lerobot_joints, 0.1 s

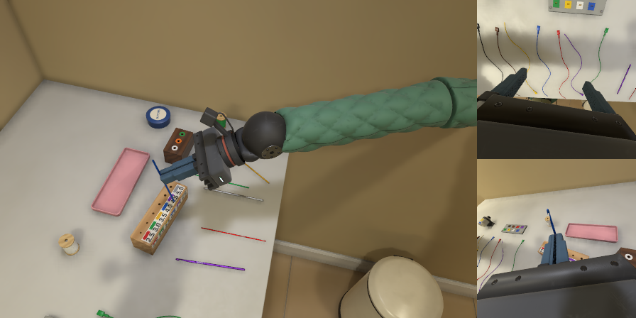R joints -34 103 33 117 99 -19 2, 776 -423 161, 75 50 -43, 53 -84 -5, 3. L joints 103 26 -85 106 104 -97 81, 680 -40 183, 0 0 -100, 0 -100 0, 110. Torso joints 461. Camera 539 -90 753, 17 -58 -80, -93 -37 7
{"right_j1.pos": -34.2, "right_j2.pos": 103.0, "right_j3.pos": 32.9, "right_j4.pos": 116.6, "right_j5.pos": 98.8, "right_j6.pos": -18.7, "right_j7.pos": 2.4, "right_grip.pos": 2, "left_j1.pos": 102.9, "left_j2.pos": 26.0, "left_j3.pos": -84.8, "left_j4.pos": 105.7, "left_j5.pos": 103.9, "left_j6.pos": -97.0, "left_j7.pos": 81.2, "left_grip.pos": 100, "t1.pos": 460.8}

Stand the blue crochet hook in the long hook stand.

{"right_j1.pos": -40.8, "right_j2.pos": 101.7, "right_j3.pos": 37.5, "right_j4.pos": 116.0, "right_j5.pos": 106.5, "right_j6.pos": -10.6, "right_j7.pos": -9.9, "right_grip.pos": 0, "left_j1.pos": 102.9, "left_j2.pos": 26.0, "left_j3.pos": -84.8, "left_j4.pos": 105.7, "left_j5.pos": 103.9, "left_j6.pos": -97.0, "left_j7.pos": 81.2, "left_grip.pos": 100, "t1.pos": 460.8}
